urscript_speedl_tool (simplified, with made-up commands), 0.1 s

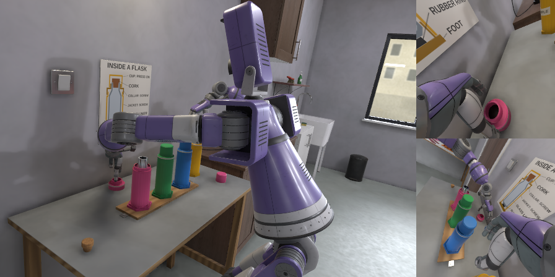R -18 274 1306, 0 100 0, -89 0 -45, 47, tips 15 16 124, 24 78 125, 6 78 125, -10 41 66. L -354 505 1135, 0 100 0, 24 0 -97, 85, tips 15 3 124, 24 -96 126, 6 -96 125, -10 -40 66. Base. Camera 571, 3 24 97, 99 -13 0

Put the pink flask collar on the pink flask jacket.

right: speedl(in_tool([0.000, 0.000, 0.000, 0.00, 0.00, 0.00]), a=5)
right: rq_move(131)
right: set_thumb([0.000, 0.000, 0.000])
right: set_index([0.000, 0.000, 0.000])
right: set_middle([0.000, 0.000, 0.000])
right: set_ring([0.000, 0.000, 0.000])
left: speedl(in_tool([-0.001, 0.001, 0.109, 0.00, 0.00, 0.00]), a=5)
left: rq_move(43)
left: set_thumb([0.000, -0.010, 0.000])
left: set_index([-0.010, -0.006, 0.008])
left: set_middle([0.000, -0.010, 0.000])
left: set_ring([0.000, 0.000, 0.000])
set_base([0.000, 0.000, 0.00])
